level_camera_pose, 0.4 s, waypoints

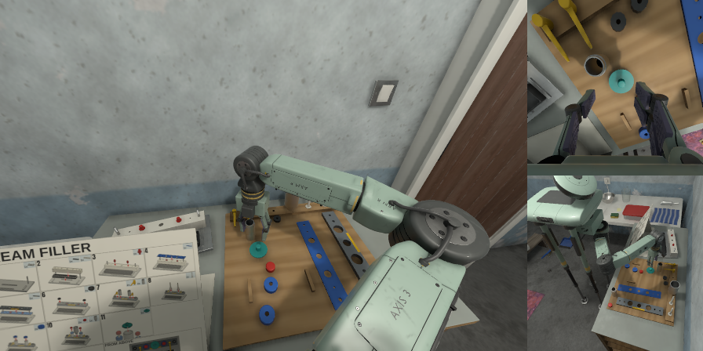R -31 467 390, -1 100 0, 95 1 -30, 64. Base. Head -9 34. Camera 1361, 0 55 83, 100 0 0
R492617347499600500595501470064 B500500500 E500500

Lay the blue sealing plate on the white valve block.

R533618342500600500600500506064
